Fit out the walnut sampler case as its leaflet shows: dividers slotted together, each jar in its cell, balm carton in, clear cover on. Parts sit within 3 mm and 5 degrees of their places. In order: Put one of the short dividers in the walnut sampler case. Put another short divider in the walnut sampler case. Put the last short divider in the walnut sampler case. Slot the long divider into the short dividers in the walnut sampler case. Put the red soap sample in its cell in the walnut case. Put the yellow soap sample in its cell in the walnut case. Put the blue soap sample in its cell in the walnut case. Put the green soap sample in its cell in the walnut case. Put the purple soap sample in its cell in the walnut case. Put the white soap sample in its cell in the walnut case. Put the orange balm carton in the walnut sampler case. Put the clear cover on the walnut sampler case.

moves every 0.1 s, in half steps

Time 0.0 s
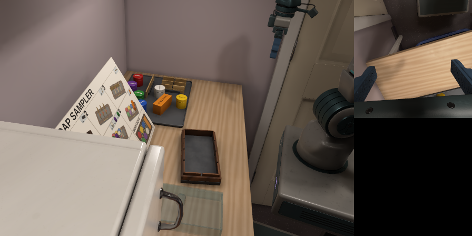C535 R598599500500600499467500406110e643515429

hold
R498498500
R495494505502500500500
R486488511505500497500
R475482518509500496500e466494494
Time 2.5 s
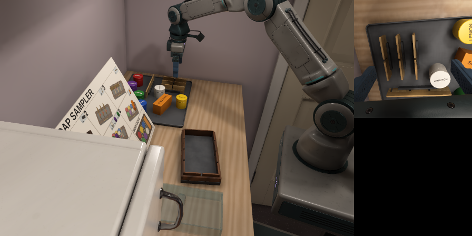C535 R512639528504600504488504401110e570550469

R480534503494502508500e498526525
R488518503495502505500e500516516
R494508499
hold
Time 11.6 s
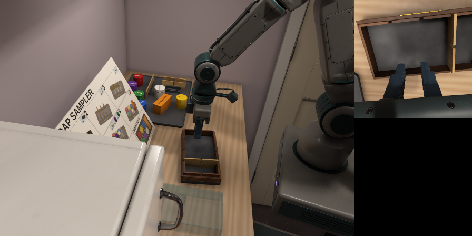C535 R531645431500600500497500400022e589521427

R479486612500502500500
R481490611500504500500
R481492611
R479494612502504500500
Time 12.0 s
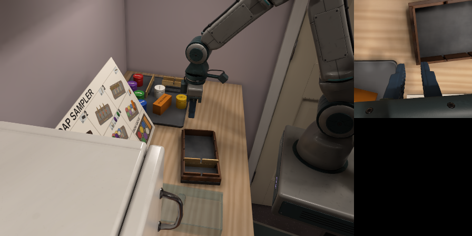C535 R526643457500600499495499400022e587524436

R479496612
R479496612
R481498611500502500500
R481500611500504500500
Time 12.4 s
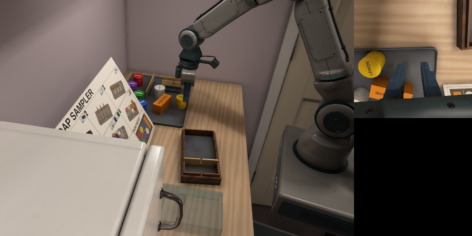C535 R521642481501600499493499400022e582529447

R479502612500504502500
R478502610502504501500
R480504609
R480506609500502500500
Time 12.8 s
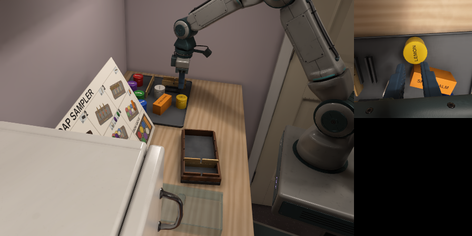C535 R517643505500600500491500400022e577537458

R479508612500504500500
R479512612
R479516605
R483520594500502502500
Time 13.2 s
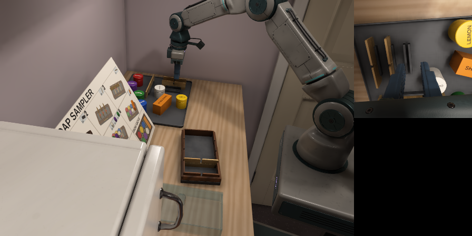C535 R512646528501600499489499401022e572550472

R485522577500504502500
R491520551
R494518526
R498510511
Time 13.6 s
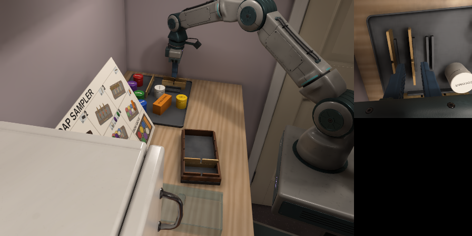C535 R510650537500600499487499401022e569561479

R501504504
hold
hold
R498522499
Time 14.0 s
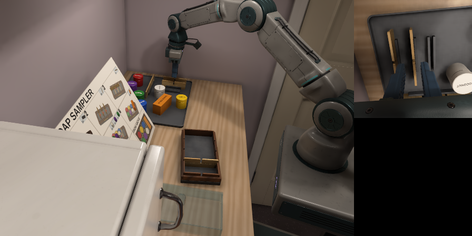C535 R510650538500600500487500401022e569562479

R498544499
R498554500
R500546500
R502530500
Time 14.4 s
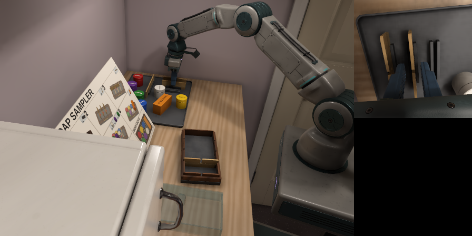C535 R510660538500600499487499401022e567566481

R500514500
R500504500
hold
hold
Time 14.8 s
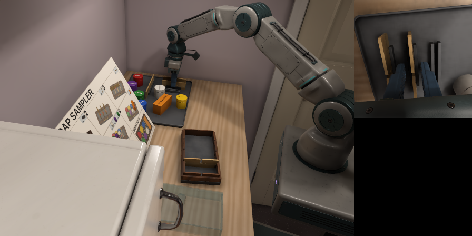C535 R510662538500600500487500401022e567567481

R500500500500500500478
hold
hold
hold
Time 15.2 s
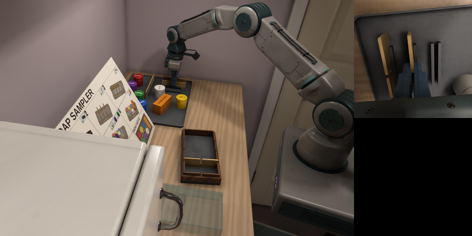C535 R510662538500600500487499401003e567567481

hold
hold
R500478500
R501454496
R503434479
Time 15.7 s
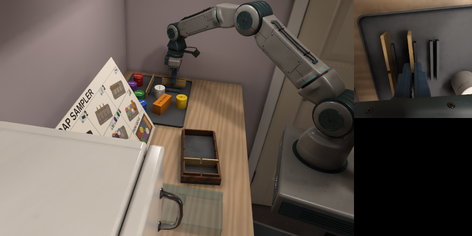C535 R510657537500600500487500401003e568564480

R508430455500498498500
R514440429
R520456411500498500500
R522468400500496500500
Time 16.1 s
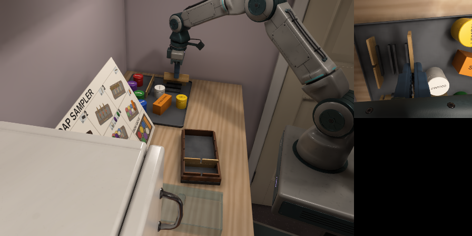C535 R513645524500600500489500401003e573549471

R522474399
R519482397
R521486397498496499500
R524488398
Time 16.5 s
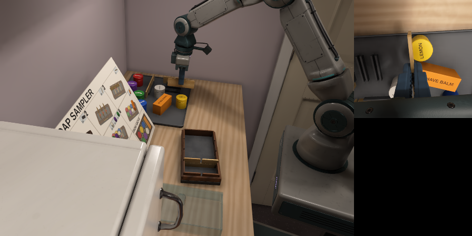C535 R518641502500600500491500400003e578536458

R522490399500496500500
R521494397
R521496395500498500500
R521498397
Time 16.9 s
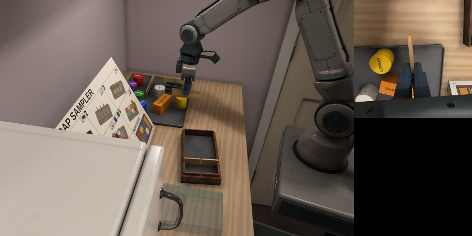C535 R522639480500600501493501400003e584527446

R521500397498496499500
R521504397
R523506396500496500500
R524506398
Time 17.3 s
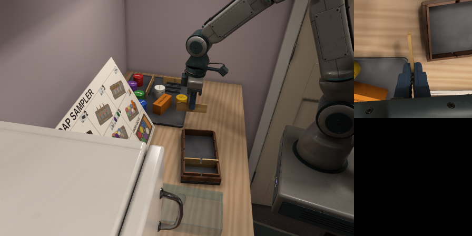C535 R527640458500600500496500400003e589523436

R522510399500498500500
R521516397498498499500
R520520399498496499500
R519524413
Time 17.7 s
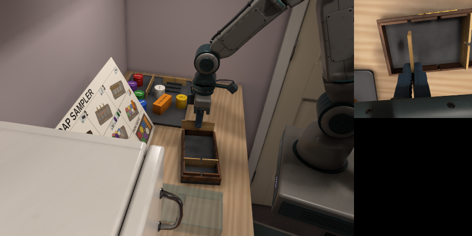C535 R532643436501600500497500400003e592520429

R515528433500498500500
R509528457
R503524479500498500500
R501514494
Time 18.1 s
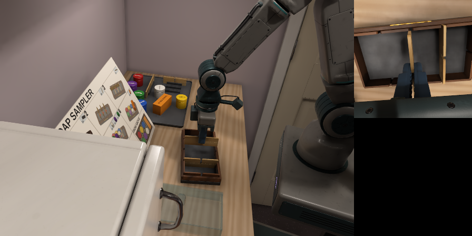C535 R534649426501600501499501400003e589521426

hold
hold
R500500500
R502504500
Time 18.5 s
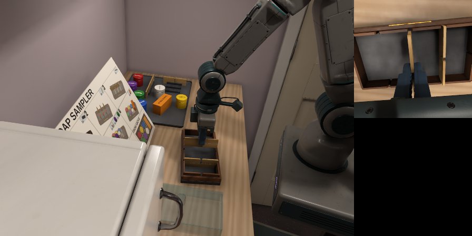C535 R534649426501600500499500400003e588522426

R502510500
R502512500
R502512500
R500510500
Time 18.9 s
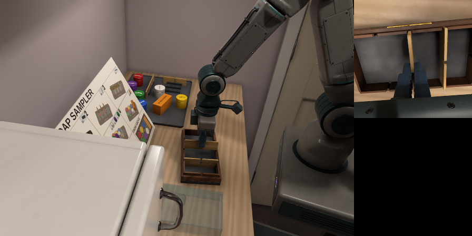C535 R534652425501600500499500400003e587522426

R500510500500500498500
R500510500499500496500
R500510500499500494500
R498510500
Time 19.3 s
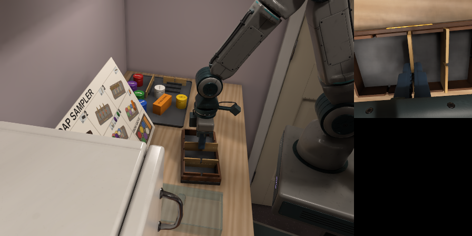C535 R534654426504600500499500400003e584524426

R498510500500500498500
R498510500
R498510500
R498510500500500502500
